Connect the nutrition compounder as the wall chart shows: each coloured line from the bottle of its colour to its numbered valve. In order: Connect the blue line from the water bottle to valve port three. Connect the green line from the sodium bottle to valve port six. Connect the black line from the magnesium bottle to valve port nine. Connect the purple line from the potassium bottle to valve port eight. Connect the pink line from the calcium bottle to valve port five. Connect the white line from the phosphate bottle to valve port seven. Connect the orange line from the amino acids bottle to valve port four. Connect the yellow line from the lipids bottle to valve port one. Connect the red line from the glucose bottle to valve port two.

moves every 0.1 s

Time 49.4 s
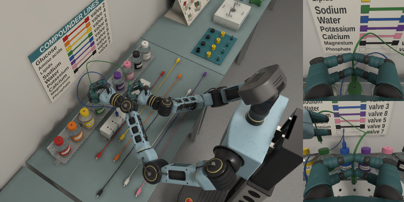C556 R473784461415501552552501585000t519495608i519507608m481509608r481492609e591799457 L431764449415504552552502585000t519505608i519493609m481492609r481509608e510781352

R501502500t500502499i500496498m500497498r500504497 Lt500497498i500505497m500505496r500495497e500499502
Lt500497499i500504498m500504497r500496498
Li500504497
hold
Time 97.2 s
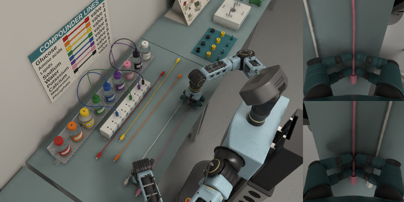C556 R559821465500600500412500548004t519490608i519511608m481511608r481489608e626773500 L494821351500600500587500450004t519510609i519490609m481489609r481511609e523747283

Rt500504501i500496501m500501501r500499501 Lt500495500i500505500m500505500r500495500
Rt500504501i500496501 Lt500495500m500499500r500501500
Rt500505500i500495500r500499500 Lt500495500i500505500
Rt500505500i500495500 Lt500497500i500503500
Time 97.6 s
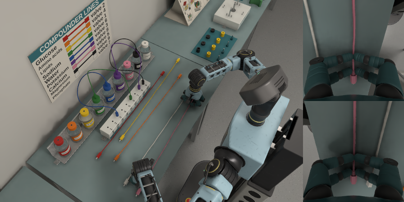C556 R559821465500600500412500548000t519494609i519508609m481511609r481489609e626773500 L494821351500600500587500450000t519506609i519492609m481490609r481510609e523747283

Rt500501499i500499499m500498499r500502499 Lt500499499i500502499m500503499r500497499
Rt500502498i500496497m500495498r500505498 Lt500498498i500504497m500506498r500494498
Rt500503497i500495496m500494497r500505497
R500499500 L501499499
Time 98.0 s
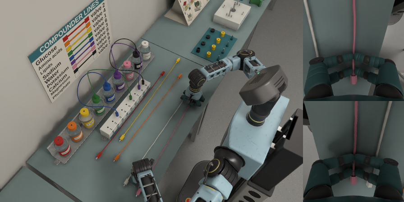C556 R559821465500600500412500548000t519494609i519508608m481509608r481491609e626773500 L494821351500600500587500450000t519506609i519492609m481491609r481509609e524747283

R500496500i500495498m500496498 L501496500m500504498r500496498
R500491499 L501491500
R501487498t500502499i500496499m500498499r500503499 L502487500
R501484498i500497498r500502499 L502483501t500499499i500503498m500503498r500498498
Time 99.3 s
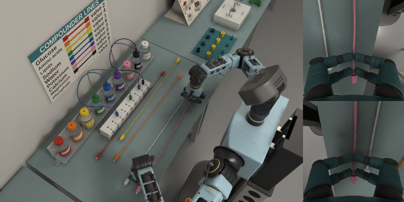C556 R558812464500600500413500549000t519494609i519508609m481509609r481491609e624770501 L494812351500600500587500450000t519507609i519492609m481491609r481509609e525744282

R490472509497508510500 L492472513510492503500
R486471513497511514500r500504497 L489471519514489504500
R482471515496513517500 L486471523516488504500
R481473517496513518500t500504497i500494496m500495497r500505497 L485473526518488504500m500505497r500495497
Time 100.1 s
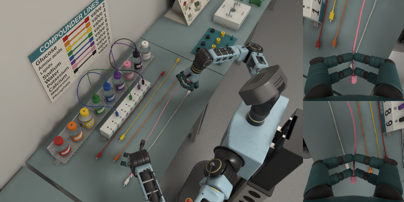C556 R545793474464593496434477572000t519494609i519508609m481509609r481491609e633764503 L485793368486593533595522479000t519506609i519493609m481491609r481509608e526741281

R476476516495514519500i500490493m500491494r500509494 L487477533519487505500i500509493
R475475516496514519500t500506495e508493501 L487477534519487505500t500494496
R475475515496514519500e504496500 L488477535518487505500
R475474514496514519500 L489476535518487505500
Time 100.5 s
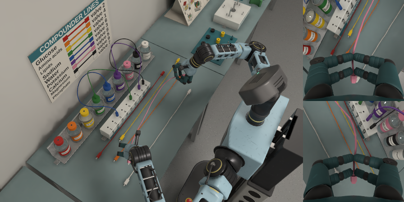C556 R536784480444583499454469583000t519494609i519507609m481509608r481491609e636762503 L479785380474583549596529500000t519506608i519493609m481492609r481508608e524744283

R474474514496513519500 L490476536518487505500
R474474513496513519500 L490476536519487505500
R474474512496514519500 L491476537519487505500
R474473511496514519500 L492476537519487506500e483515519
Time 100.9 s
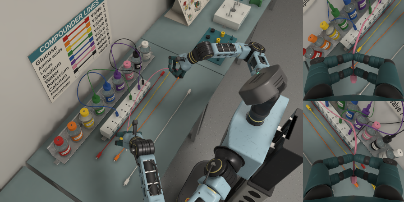C556 R526775485427568506475466591000t519494609i519507609m481509609r481491609e634763503 L475776393462570561592532522000t519506608i519493609m481492609r481508608e519749287

R474473510495514519500 L493476537518487506500
R473473509495514519500 L495477537518487506500
R473474509496514519500 L496477538518487505500
R474474509496514519500 L497477538519487505500
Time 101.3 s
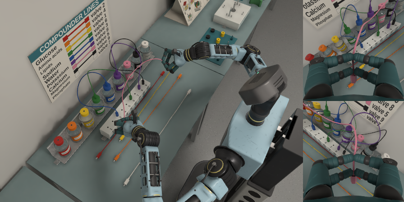C556 R516765489416552515498469595000t519495609i519507609m481509608r481491609e629767502 L472768406448553566585530543000t519506608i519493609m481492609r481508608e512756296

R474475507496514519500 L498478537519487505500i500509493m500509493
R474475506496514519500 L500480537519487506500
R474476505496514519500 L501481537518486506500
R475477505496515519500 L502482537518486506500
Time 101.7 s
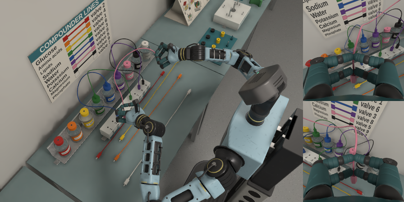C556 R507757492410536526517475595000t519495609i519507609m481508608r481491609e620773499 L471761418437538567577525559000t519506608i519493609m481492609r481508608e506765310

R474479505496515519500e468516485 L503484537518486506500
R474481504496515519500 L505487537519486505500
R472483503496514519500 L506490537519487505500e502524554
R470486503496514519500 L508496538518487505500e506523555
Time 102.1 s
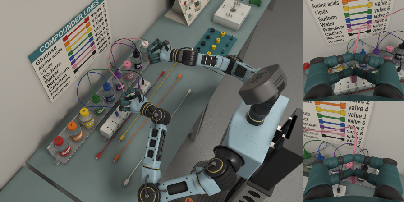C556 R497748495411516542540488591000t519494609i519507609m481508608r481491609e608778494 L471755432423518561563512577000t519506608i519493609m481492609r481508608e505775329

R467492504496513518500 L508503538517487506500e510522553
R462506509498510513500 L506520538513491505500e518527546
R457520514 L503537536508495503500e528536536
R457530517500502503500 L499548529r500491494e532538524
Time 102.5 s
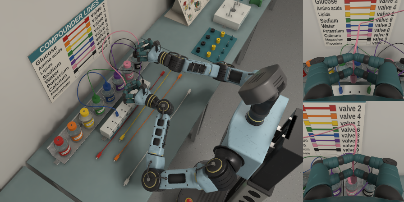C556 R484749499415504553553499585000t519494609i519507609m481508608r481491609e597782485 L472760446415505553553502585000t519506608i519493609m481492609r481508608e510784345

R461533517 L496552522e535537516
R468531516 L494548514e534532510
R475527513 L493543509e533528508
R481523510 L494535506e527521506
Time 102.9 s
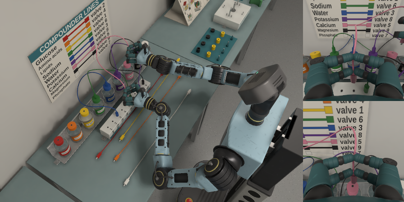C556 R471760505415503553553500585000t519494609i519507609m481508608r481491609e591782481 L469777452415504553553501585000t519506608i519493609m481492609r481508608e521795349

R487518507 L495528504e518513505
R492512503 L498517502
Rt500505496i500492494m500493495r500507494 Lt500496498i500507496m500507496r500494496
Rt500504498i500495497m500496497r500505497 Lt500498499i500504498m500504498r500496498
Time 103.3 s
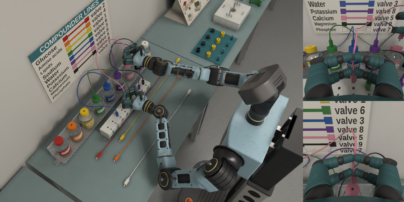C556 R467765507415503553553499585000t519494609i519507609m481508608r481491609e589782479 L468784453415504553553502585000t519506609i519493609m481492609r481508609e526799350

Rt500503498i500496497m500497498r500504497 Li500504497
Li500505497m500505497
Lt500497498
hold
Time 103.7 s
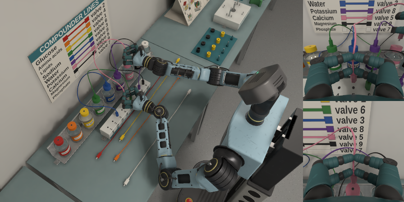C556 R467765507415503553553499585000t519494609i519507609m481509609r481491609e588782479 L468784453415504553553502585000t519506609i519493609m481491609r481509609e526799350

R501498498 L500499499
L500499498
hold
hold
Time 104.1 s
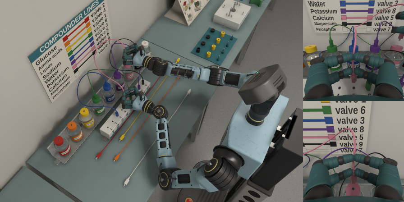C556 R467765507415503553553499585000t519494609i519508609m481509609r481491609e588782479 L468784453415504553553502585000t519506609i519493609m481491609r481509609e526799350

hold
hold
hold
hold
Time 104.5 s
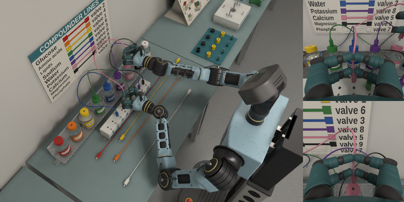C556 R467765507415503553553499585000t519494609i519508609m481509609r481491609e588782479 L468784453415504553553502585000t519506609i519493609m481491609r481509609e526799350

hold
R502504499499500500500 L501505500499500500500
R502508498498500500500 L502510500498500499500
R502510498 L502512500
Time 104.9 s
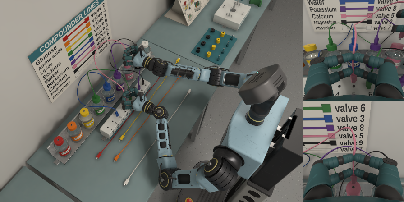C556 R467766507415504553553500585000t519494609i519508609m481509609r481491609e589783479 L468786453415505553553502585000t519506609i519493609m481491609r481509609e526799350

R501510498 L501511499e508505502
R501509499 L501509499e510506503
R501508499 L501509499e510506503
R501508500 L501508499e507504502
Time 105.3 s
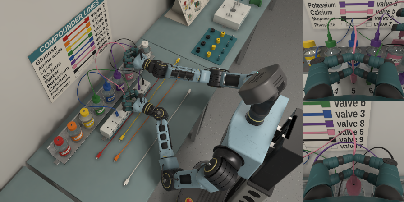C556 R468770507415504553553501585000t519494609i519508609m481509609r481491609e589784478 L468790453415506553553503585000t519506609i519493609m481491609r481509609e529801350

R501508500 L500508499
R500509500e498507492 L500509500i500505496r500495496
R499511500i500495497m500496497e498508489 L499511500t500496497i500506495m500507495r500494495e508504503
R499512501t500504497i500494496m500495496r500506496e498507491 L499513500i500507495r500493495e510506504
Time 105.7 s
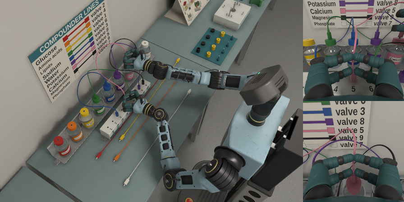C556 R468771506415504552552501585000t519494609i519507609m481509609r481491609e589786476 L468791453415505553553502585000t519506609i519493609m481491609r481508609e531802351

R498513501t500505497i500493495m500494496r500507495 L498514501t500495496i500508494m500508494r500492494e511506503
Rt500505496i500492494m500493495 L498513501i500509493m500509493
Rt500506496i500491494m500492495r500508494 Lt500494495m500510492r500491493
Rt500506495i500490493m500491494r500509493 Li500509493m500510493
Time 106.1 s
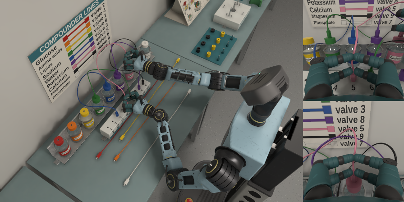C556 R468773506415504552552501585000t519495609i519507609m481509608r481491609e589786475 L468793453415505553553502585000t519506609i519493609m481491609r481508608e534803352

L498508500499499500500
Lt500494496
hold
L498508500500500500500
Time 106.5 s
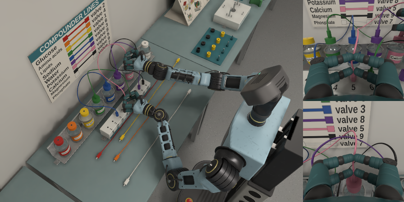C556 R468773506415504552552501585000t519495609i519507609m481509608r481491609e589786475 L468793453415505552553503585000t519506609i519493609m481491609r481508608e534803352

R499505501 L498505500
R499501501 L499502500
R500499501 L499499500
R500497501 L500497500
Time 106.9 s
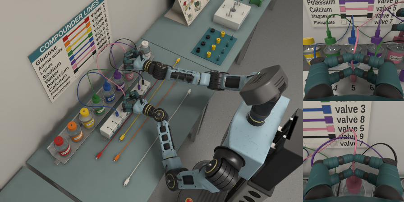C556 R467772506415504552553501585000t519495609i519507609m481508608r481491609e589786475 L468792453415506553553503585000t519505609i519493609m481492609r481508608e534803352

R501497500 L500497499
hold
R502497499t500505496i500492494m500494495r500507495
Rt500503498i500495497m500496498r500504498
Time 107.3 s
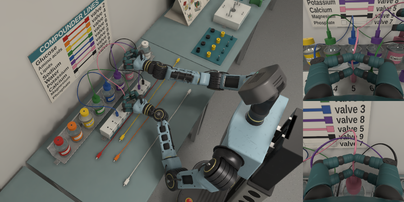C556 R467772507415504553553501585000t519495609i519507609m481508608r481491609e589787475 L468792453415506553553503585000t519506609i519493609m481492609r481508608e534803351

Rm500497498
Rt500504497i500494496m500495497r500505496
Rr500506496
Rt500505496i500493495m500494496r500507495
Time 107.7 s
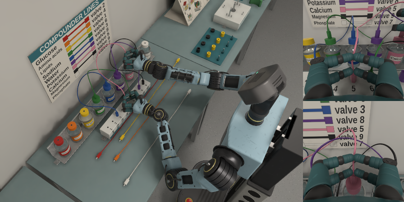C556 R467772507415504553553501585000t519494609i519507609m481508608r481491609e589787475 L468792453415506553553503585000t519506609i519493609m481492609r481508608e534803351

Ri500492494m500493495
Rt500506495i500491493m500492494r500508493
Rt500505496i500493494m500494495r500507494 Lt500496496i500508494m500508494r500493495
Rt500499498i500498497m500499498r500502497 Lt500501498i500502497m500502497r500498498
R503498498t500493500i500505500m500504501r500496500 L502498498t500507500i500495499m500496499r500505500
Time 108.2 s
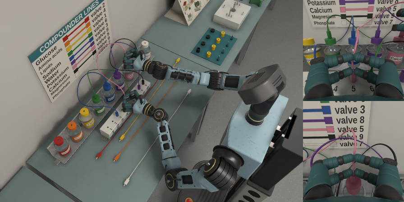C556 R467772507415504553553501585000t519493608i519507609m481509608r481491608e589787475 L468792453415506553553503585000t519507608i519493608m481491609r481509608e534803351

R505498497t500491500i500507500m500506501r500494500 L504498497t500508501i500492500m500494500r500507501
R508498494t500492501i500508501m500506501r500494501 L508498495t500508501i500491501m500494501r500507501
R512498491t500496501i500505501r500496501 L512498492t500504501i500495501r500504501
R519497487t500499500i500502500m500502500 L516495489
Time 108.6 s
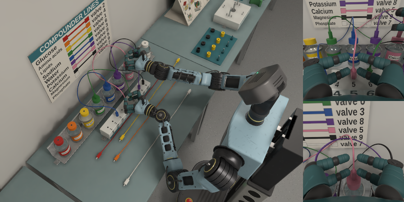C556 R470771505415504553553501585013t519485609i519515609m481515609r481485609e591788476 L471791452415506553553503585014t519515609i519485609m481485609r481515609e535804350

R526494483e519510505 L520491486
R534491480e524511507 L521487484
R541488475e528512507 L519483482
R543492470501498497500e530510508 L516485484497502499500
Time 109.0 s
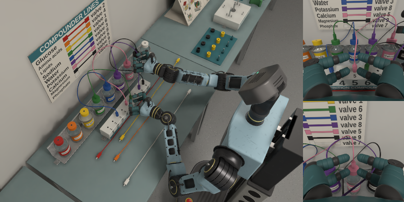C556 R483768497415504552552501585013t519485609i519515609m481515609r481485609e599792478 L477787446415506553553503585014t519515609i519485609m481485609r481515609e537806345

R541499463502494491500e530505512 L515490489491506498500
R534507460503489486500e526499515 L515497494486511497500
R527512462504487483500e521494517 L514502496483513496500
R521515467504486481500 L512505495482514496500
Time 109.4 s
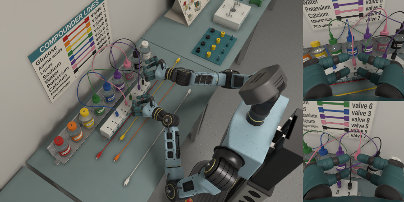C556 R494771484411516542541490591013t519485609i519515609m481515609r481485609e609793482 L482786444423518561563514576014t519515609i519485609m481485609r481515609e534805340

R516516472504486481500 L510507493482514496500
R512517476504486481500 L509509491482514495500e476484483
R508517480504486481500r500501500 L508509488482514495500
R507518483504485481500 L508510486481514495500
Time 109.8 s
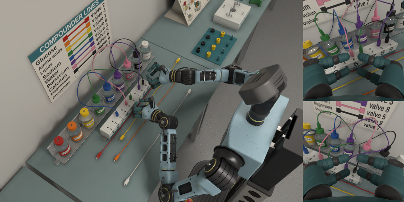C556 R498777476411534529522478595013t519485609i519515609m481515609r481485609e612788487 L486790441435536567576526560014t519515609i519485609m481485609r481515609e526800334

R507519486504485481500 L507511484481514495500
R508518488504485481500 L506510481482514495500
R510518489504486481500 L506511478482514495500
R514518490504486481500 L505510476482514495500
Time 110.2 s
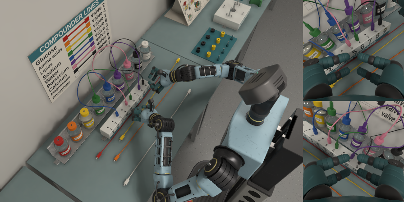C556 R501784472417553516500470595013t519485609i519515609m481515609r481486609e612784491 L488794434448554567586533540014t519515609i519485609m481485609r481515609e520794328

R517517490504486481500 L504511473481514495500
R521516490504486481500 L503510470481514495500
R524517490504486481500 L502510468481514495500
R527516491504486481500 L501509465482514495500
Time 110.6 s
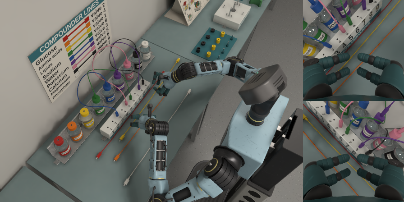C556 R508791468428569507477468592013t519485609i519515609m481515609r481486609e613780494 L490799424462571560592534517014t519515609i519485609m481485609r481515609e515788320

R529516493504486481500 L501508463482514495500
R530515494504486481500e503487508 L500507461482513495500
R532514496504486481500 L498507458481513495500
R533513497504486481500 L496506456481513495500
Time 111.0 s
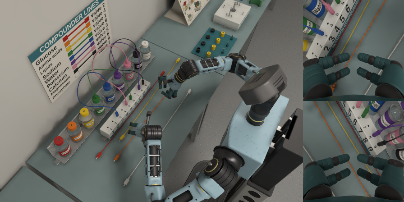C556 R517796466443582500458470586013t519485609i519515609m481515609r481486609e615776497 L490801412474582550595531498014t519515609i519485609m481485609r481515609e513781312

R534512499504486481500 L495506454481514495500
R534511501504486480500 L495505452481514495500
R535511503504486480500 L493504450481513495500
R536510505504487480500 L491504448481513495500
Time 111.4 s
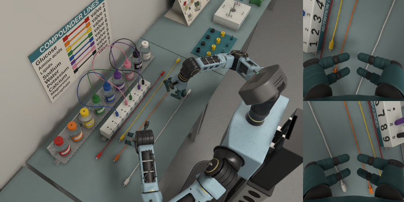C556 R531801466465594497436479574013t519485609i519515609m481515609r481486609e616772499 L488804393487594532594522473014t519515609i519485609m481485609r481515609e513773305

R536510507504487481500 L490504446481513495500
R536509509504487481500 L489504446481513495500
R535510510504487482500 L488504446482513496500
R532511511504488483500 L488505449483512496500
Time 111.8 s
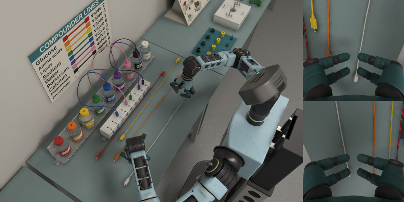C556 R544805469487599498422491561013t519485609i519515609m481515609r481486609e619770500 L485806374496599512589509454014t519515609i519485609m481485609r481515609e514766298

R528512511504489484500 L488507454485510496500
R521514509503492488500 L490510465488507497500
R512517506 L491515477493504499500
R506515504 L494514487
